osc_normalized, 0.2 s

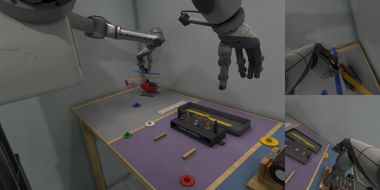R 482 -214 273, 0 0 -100, 100 0 0, 104, tips 9 -10 133, 25 112 135, 7 113 135, -11 113 131. L 683 504 179, 1 0 -100, 40 -92 1, 24, tips 15 -30 135, 26 -71 135, 7 -71 135, -11 -44 71. Base. Camera 37 -474 424, 49 80 -34, 83 -55 -12

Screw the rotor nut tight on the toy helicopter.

[0.000, 0.000, 0.000, 0.000, 0.000, 0.000, -1.00, 0.000, 0.000, 0.000, 0.000, 0.000, 0.000, 0.000, 0.000, 0.000, 0.000, 0.000, 0.000, -0.001, 0.009, -0.003, 0.000, 0.000, 0.000, 0.55, 0.003, -0.009, 0.000, 0.000, 0.006, 0.000, 0.000, 0.000, 0.000, 0.000, 0.000, 0.000, 0.000, 0.000, 0.000]
